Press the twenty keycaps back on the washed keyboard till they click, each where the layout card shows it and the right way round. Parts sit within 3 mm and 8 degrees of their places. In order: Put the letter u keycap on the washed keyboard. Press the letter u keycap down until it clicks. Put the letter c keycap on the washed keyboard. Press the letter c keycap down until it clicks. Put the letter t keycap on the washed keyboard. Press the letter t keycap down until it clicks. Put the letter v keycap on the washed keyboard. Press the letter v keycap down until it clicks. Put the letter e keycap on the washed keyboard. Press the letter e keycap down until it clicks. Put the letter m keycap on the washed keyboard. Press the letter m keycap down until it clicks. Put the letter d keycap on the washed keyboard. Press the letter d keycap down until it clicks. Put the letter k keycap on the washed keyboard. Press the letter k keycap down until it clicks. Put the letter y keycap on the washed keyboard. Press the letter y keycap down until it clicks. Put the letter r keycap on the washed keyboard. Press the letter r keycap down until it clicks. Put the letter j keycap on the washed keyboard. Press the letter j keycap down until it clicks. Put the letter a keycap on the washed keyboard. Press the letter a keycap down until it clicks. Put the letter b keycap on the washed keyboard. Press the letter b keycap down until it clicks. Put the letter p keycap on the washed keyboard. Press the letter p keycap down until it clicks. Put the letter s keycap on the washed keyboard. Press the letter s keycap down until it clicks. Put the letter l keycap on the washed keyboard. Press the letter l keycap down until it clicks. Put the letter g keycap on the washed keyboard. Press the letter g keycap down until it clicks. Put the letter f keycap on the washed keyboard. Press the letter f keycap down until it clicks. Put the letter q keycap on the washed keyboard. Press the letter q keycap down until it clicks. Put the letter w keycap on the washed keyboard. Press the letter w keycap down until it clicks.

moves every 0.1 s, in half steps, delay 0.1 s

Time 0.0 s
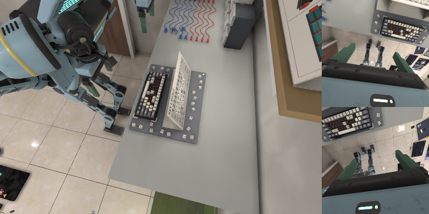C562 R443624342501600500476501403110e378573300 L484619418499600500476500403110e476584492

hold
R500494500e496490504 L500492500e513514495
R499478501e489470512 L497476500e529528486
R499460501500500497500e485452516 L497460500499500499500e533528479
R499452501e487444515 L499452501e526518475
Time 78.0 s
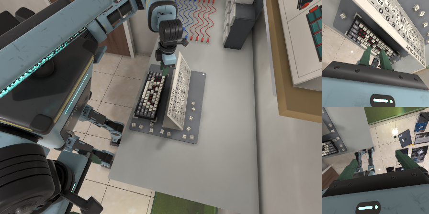C562 R451613254501600500476501403110e383558216 L504651375487599495537500407026e477603446

L602504444500444500500
L601532446500446500500e541500434
L594554447499446499500e539512436
L580574454499448499500e534522442
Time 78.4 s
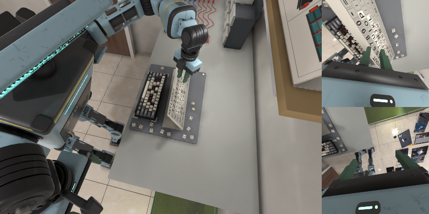C562 R451613254501600500476501403110e383558216 L525656363489599490571501429026e487603431

L569590460499450499500
L551600468500454497500
L534596474500460497500
L519580482500470497500
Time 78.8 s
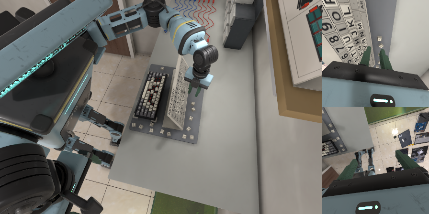C562 R451613254501600500476501403110e383558216 L536675356493599488590501457026e492611422

L508560491499480499500
L501536496499488499500
L499518499
L499506499
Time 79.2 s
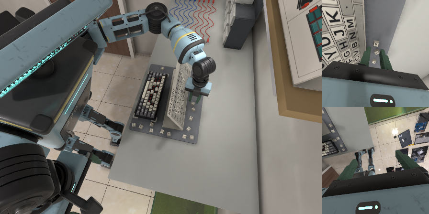C562 R451613254501600500476501403110e383558216 L537684354495599487594500467026e493615421

L500504500500500500500
hold
hold
L500510497500498500500
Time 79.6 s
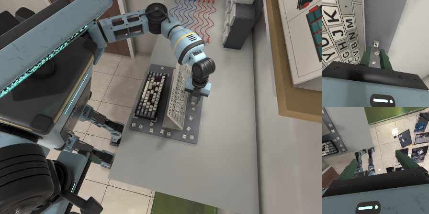C562 R451613254501600500476501403110e383558216 L537684354495599487594500467026e493615421

L500518497e503502494
L500524497500498500500
L501522496500498500500
L498520496
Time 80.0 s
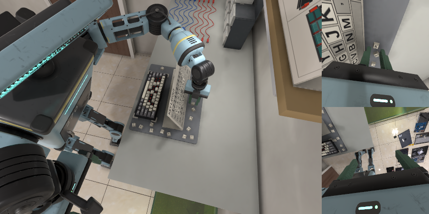C562 R451613254501600500476501403110e383558216 L537689354496599487595500469026e493617419

L499516499
L500510500
L501504499500500500483
hold
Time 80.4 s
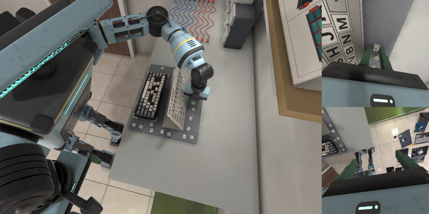C562 R451613254501600500476501403110e383558216 L537691353495599487595500469023e494618419

L500500500
hold
hold
L501492501
L500478503
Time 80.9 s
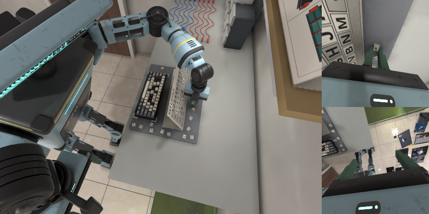C562 R451613254501600500476501403110e383558216 L537691353495599487595500469014e494618419

L500458506500508500500
L495440509500520500500
L485412511500534500500e491458516
L471388514501544501500e487448520
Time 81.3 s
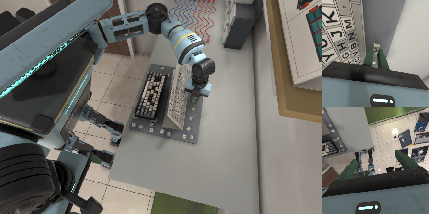C562 R451613254501600500476501403110e383558216 L537681355494599487592500460014e492612422

L451384515501552501500e483444525
L433396515501556501500
L414414514500558500500
L396440513501560501500
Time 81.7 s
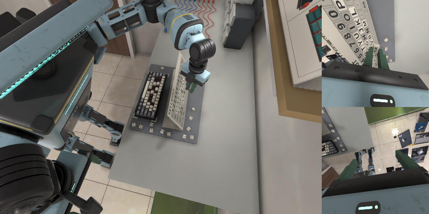C562 R451613254501600500476501403110e383558216 L525657358490599490569499428014e488602429

L385468514501558501500
L377496513501558501500e478494539
L380530513501558501500e483506533
L389556512501556501500e491520524
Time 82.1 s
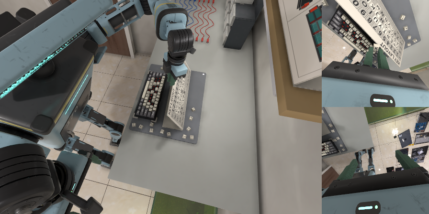C562 R451613254501600500476501403110e383558216 L501652360488599495533500405014e483601436

L404580510500554503500e499534516
L425588508500552503500e507534504
L451584507501542501500
L472568504500532500500
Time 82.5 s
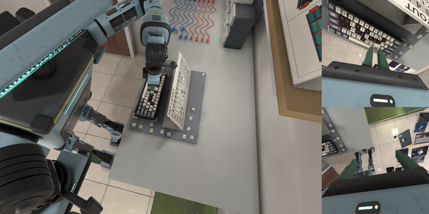C562 R451613254501600500476501403110e383559216 L482669363486599501494500400014e484608438

L486552501500522500500
L494538500500514500500
L499522499500508500500
L500512500500504500500
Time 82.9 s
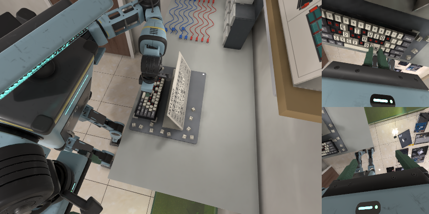C562 R451613254501600500476501403110e383558216 L479679363487599503479500402014e485612437

L500504500500502500500
L500502500
hold
hold
hold
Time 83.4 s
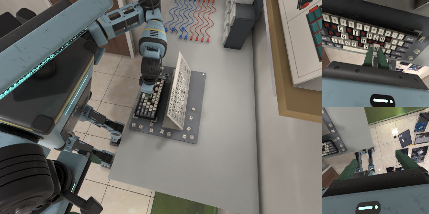C562 R451613254501600500476501403110e383558216 L479680363487599503477500403014e486613437

L499508501
L500516503
L501518501
L500518500
L500516500
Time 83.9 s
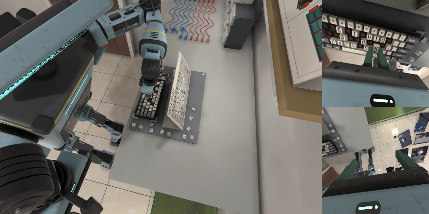C562 R451613254501600500476501403110e383558216 L479683363487599503478500403014e486615437

L500512500
L500506500
L500504500500500500510
L500502500500500500507
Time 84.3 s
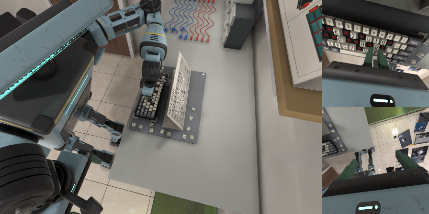C562 R451613254501600500476501403110e383558216 L479685363487599503478500403014e486616437

hold
hold
L500498500
L500492500
L500486500
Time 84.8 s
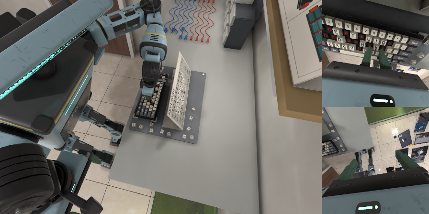C562 R451613254501600500476501403110e383558216 L479685363487599503478500403021e486615437

L500488500
hold
hold
hold
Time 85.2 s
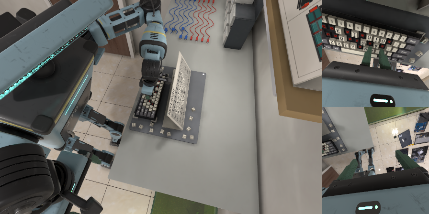C562 R451613254501600500476501403110e383558216 L479683363487599503478500403021e486615437

L500500500500500500479
hold
hold
hold
L500504500
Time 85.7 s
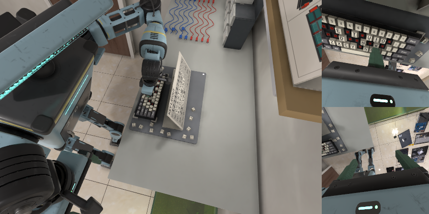C562 R451613254501600500476501403110e383558216 L479683363487599503477500403000e486615437

L500512500
L500516500
L500516500
L500514500
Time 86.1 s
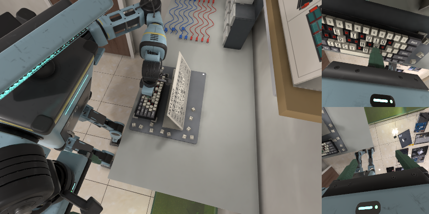C562 R451613254501600500476501403110e383558216 L479685363487599503477500403000e486616437

L500518500
L500518500
hold
L500518500
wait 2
L500504500e500494500
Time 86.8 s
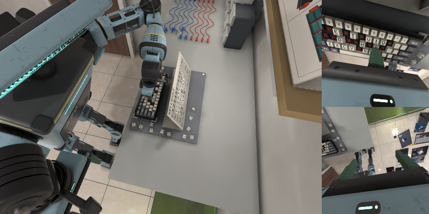C562 R451613254501600500476501403110e383558216 L479685363487599503478500403000e486616437

L500488500499502501500
L501466501500514500500
L503444500500530500526
L514420497500550500500
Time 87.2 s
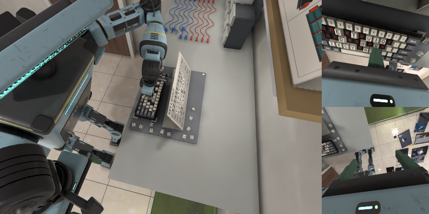C562 R451613254501600500476501403110e383558216 L480681363487599504471500404000e486612437

L528404493500568500500
L542406490501576501500e506452476
L556416486503578500500e507458471
L568428481501578499500e511470464
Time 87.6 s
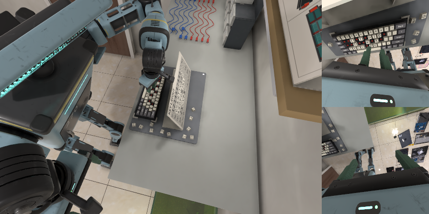C562 R451613254501600500476501403110e383558216 L487661362490599509429500430026e486603432

L577440478501578501500e515482457
L589456473500578500500e516488455
L596480471501578499500e519500452
L599502471501578499500e520510451
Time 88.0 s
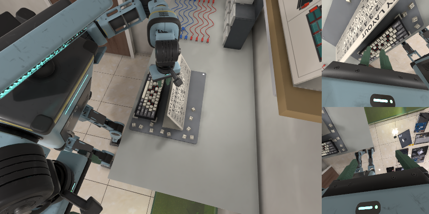C562 R451613254501600500476501403110e383558216 L504650357497599513402499481026e490601423

L599524471501580499500e519518455
L591546474501578499500e515526462
L581560476500578497500e514532470
L571576481500578497500e512538478
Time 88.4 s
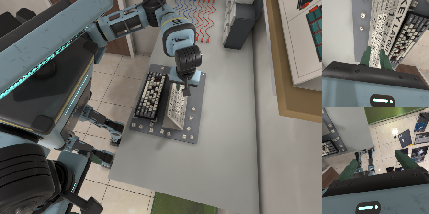C562 R451613254501600500476501403110e383559216 L524656351504599513407499538026e494606414

L561584483500578497500
L549592488500572497500
L536588493500564497500
L523574499500550497500
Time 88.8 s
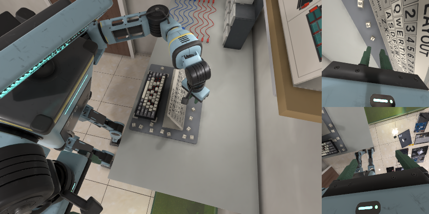C562 R451613254501600500476501403110e383558216 L536674348511599509440499580026e495615411

L513556501500534500500
L507534501500520500500
L503518500499510499500
L500508500
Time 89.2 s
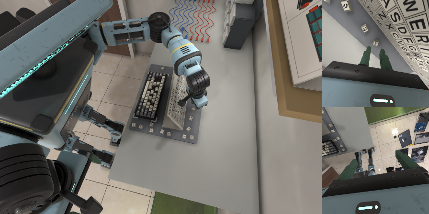C562 R451613254501600500476501403110e383558216 L539684347513599506460500592026e496620411

hold
hold
L500510500
L500520500500502500500
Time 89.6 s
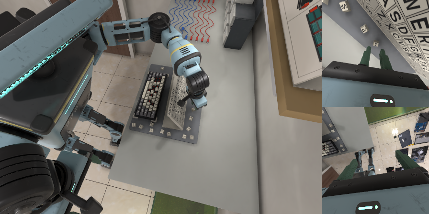C562 R451613254501600500476501403110e383558216 L539685348513599505461500592026e495620411

L501524501
L503522500e501504496
L503520500
L501516501
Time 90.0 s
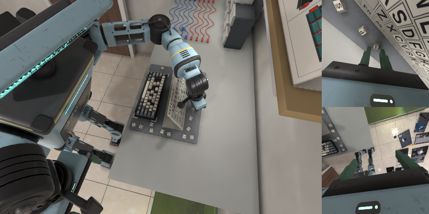C562 R451613254501600500476501403110e383558216 L539690348513599505462500592026e496622411

L501510501
L501506501500500500483
hold
L500500500
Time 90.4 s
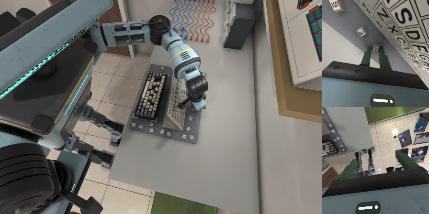C562 R451613254501600500476501403110e383558216 L540691348513599505462500592015e496623411

hold
L500498500
L499490499
L497480500500498500500
L494466500500486500500
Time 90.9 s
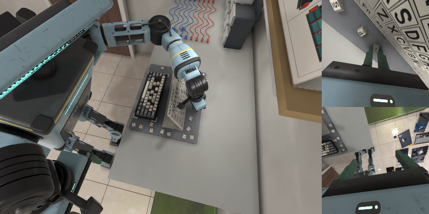C562 R451613254501600500476501403110e383558216 L539690348513599505462500592015e496622411

L489452501501470501500
L482430502500450500500
L473416506500436500500e496452504
L465412512500428500500
